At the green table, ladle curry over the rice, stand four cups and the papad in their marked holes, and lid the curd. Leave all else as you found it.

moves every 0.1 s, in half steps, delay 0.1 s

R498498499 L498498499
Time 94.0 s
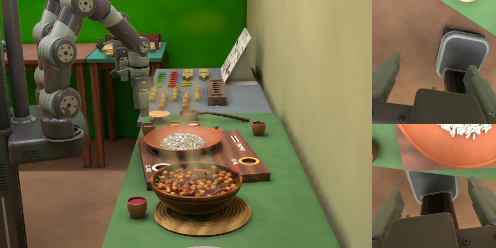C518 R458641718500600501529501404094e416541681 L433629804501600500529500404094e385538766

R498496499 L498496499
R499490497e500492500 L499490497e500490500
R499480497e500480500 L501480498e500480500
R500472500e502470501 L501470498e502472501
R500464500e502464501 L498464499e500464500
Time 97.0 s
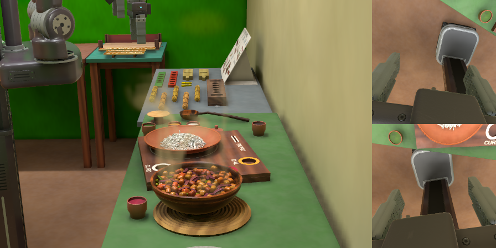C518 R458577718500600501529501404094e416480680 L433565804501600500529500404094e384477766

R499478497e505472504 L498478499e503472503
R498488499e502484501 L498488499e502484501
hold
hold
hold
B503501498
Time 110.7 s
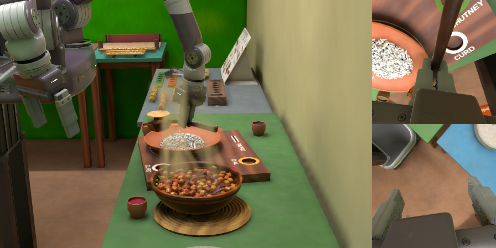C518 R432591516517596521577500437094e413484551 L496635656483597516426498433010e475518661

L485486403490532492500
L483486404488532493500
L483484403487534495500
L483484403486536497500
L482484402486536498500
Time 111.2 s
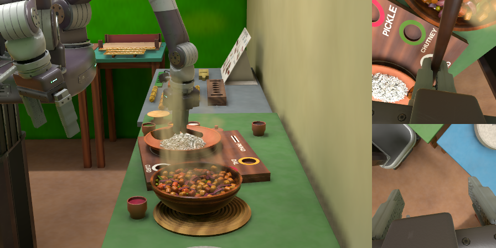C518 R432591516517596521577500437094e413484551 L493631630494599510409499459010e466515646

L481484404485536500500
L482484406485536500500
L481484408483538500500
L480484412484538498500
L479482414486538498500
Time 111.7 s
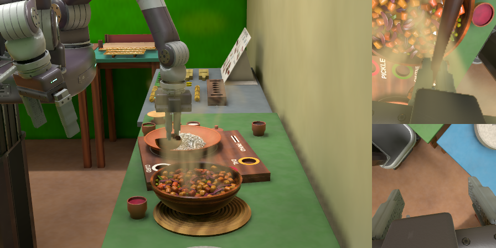C518 R432591516517596521577500437094e413484551 L488628605497600499400497492010e459516636

L479484418485536500500
L480486423485536500500
L481488430485536500500
L482490443484536502500
L480494459485538505500
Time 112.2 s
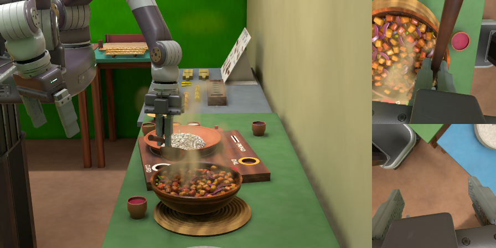C518 R432591516517596521577500437094e413484551 L483624584496599488403499525010e454518630

L480496475487538506500
L480500485488536508500
L482502491488534508500
L488502497491522505500
hold
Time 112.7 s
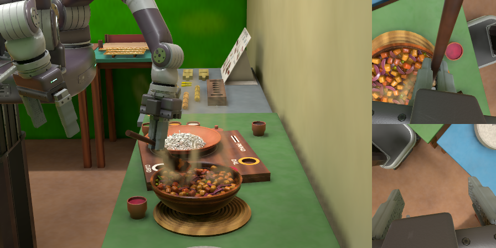C518 R432591516517596521577500437094e413484551 L478624578485597481417498555010e455521628

hold
hold
hold
hold
hold
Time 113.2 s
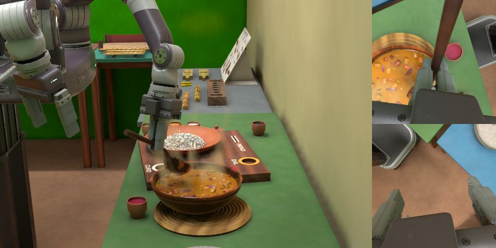C518 R432591516517596521577500437094e413484551 L478624578484597480417498556010e455521629

hold
L494500500497516503500
L488502497493530508500
L487502499490536509500
L488504502488536508500
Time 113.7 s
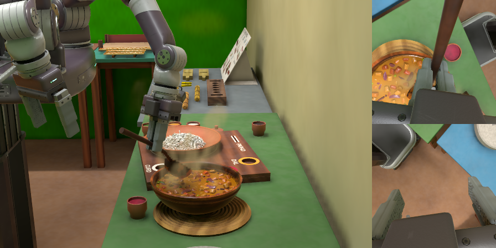C518 R432591516517596521577500437094e413484551 L477625577478595480426497567010e456523629

L494508504489532506500
L500514506493526506500
L505518509497518503500
L509524510497512501500
L514528512498506499500
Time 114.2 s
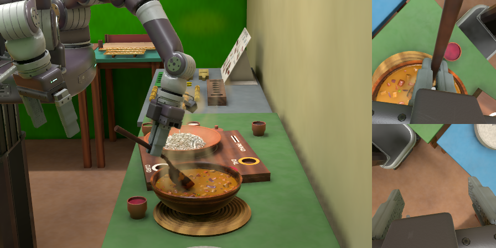C518 R432591516517596521577500437094e413484551 L477629578469593480444499583010e459529629

L517532516501502498500
L519532516502500494500
L519532516503500493500
L520530515505500489500
L520530515507500488500
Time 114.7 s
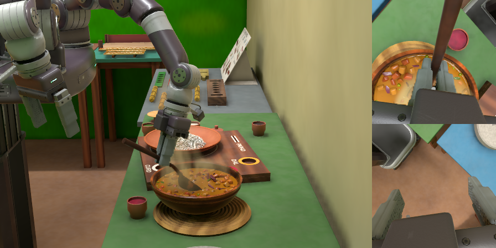C518 R432591517517596521577500437094e413484551 L482637582473595483446500584010e462535629

L520530515511500483500
L516530515513498477500
L509528510515498474500
L500524504517500474500
L489516495513500477500
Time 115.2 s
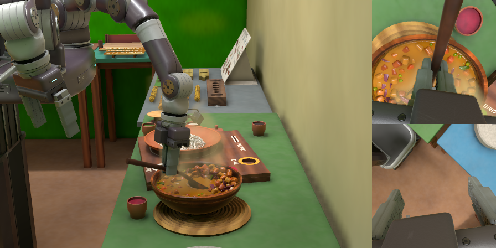C518 R432591516517596521577500437094e413484551 L486645585491599495446500584011e460539626

L479508487509500482500
L474498485507500488500
L474490485506502490500
L477480488506502490500
L482474491507500488500
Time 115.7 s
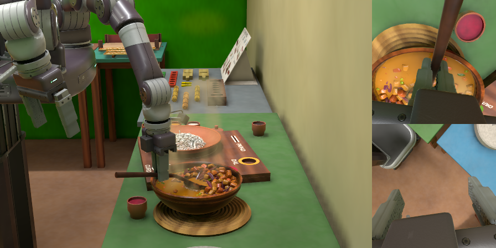C518 R432591516517596521577500437094e413484551 L481646581504600503446500584011e452539621

L487468495506500490500
L492464499506500491500
L496462500506500491500
L499468502506500490500
L499486502511500483500
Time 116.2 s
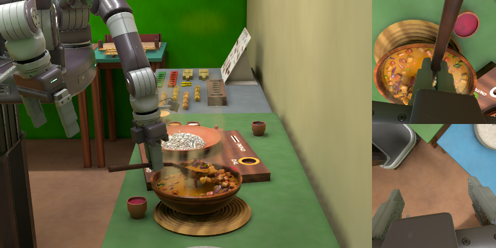C518 R432591517517596521577500437094e413484551 L478638580513599508446500584010e446533619

L499506502515500478500
L500520506515504474500
L498526510515508474500
L493522517511516479500
L489516526508524486500
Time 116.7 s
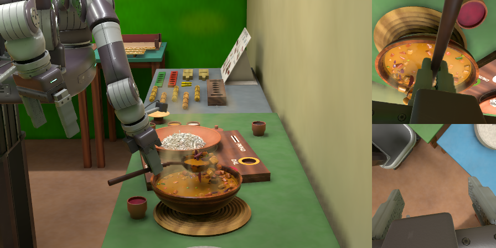C518 R432591516517596521577500437094e413484551 L478641581533592520449499586010e440538614

L488506534503532493500
L486500540502536496500
L488496540500538500500
L489496537502532501500
L497498512503504499500
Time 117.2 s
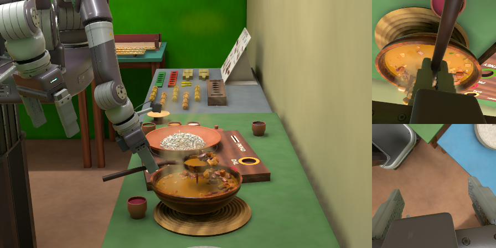C518 R432591517517596521577500437094e413484551 L475643589541591509479500598010e437532617

L505498483503476499500
L510498465501464498500
L511498461499464497500
L514498465498464499500
L515498469498468499500
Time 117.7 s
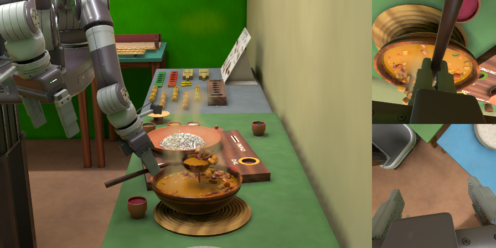C518 R432591516517596521577500437094e413484551 L477643583539590519457499590010e437536614

L509498482498480499500
hold
hold
hold
hold
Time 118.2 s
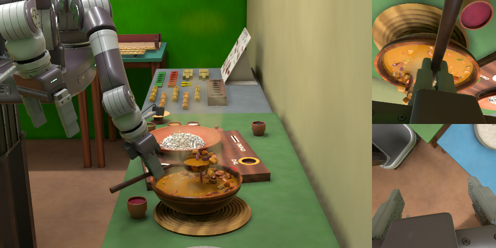C518 R432591516517596521577500437094e413484551 L479643580535591523446500584010e439542613

hold
L500498504
hold
hold
L499498502501500498500
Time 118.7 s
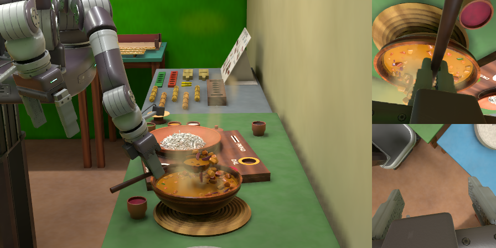C518 R432591516517596521577500437094e413484551 L479643580536591523446500584010e439542613

hold
hold
hold
hold
hold
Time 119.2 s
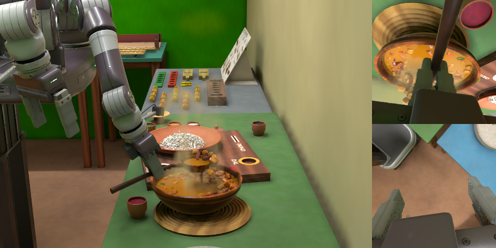C518 R432591516517596521577500437094e413484551 L479643580536590523446500584010e439543613

hold
hold
hold
hold
hold
